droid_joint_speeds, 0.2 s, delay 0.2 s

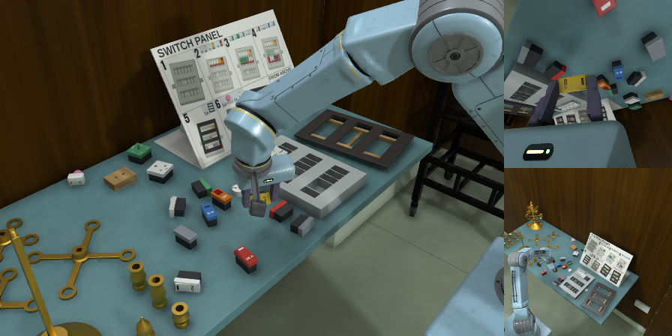R joints -49 38 -28 101 0 46 34, 541 241 915, 17 -9 -98, 46 89 0, 43. Torso joints 484. Camera 52 750 1475, 57 -60 -57, -73 -69 0

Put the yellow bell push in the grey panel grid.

[0.98, 0.27, 0.23, -0.68, 0.18, 1.22, -0.47, 0.54, 0.000]
